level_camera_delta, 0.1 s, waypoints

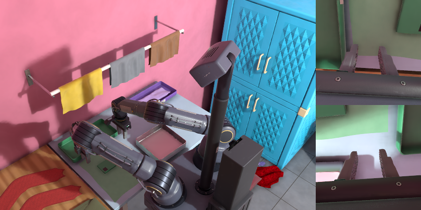R -178 1282 1250, 0 100 1, -70 0 71, 38. L -358 1305 1091, 0 100 0, 70 0 -71, 36. Base. Camera 1351, 1 65 76, 100 -2 0

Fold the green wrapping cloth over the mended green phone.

R465530485500500501500 L492512498500500500500 B500500500
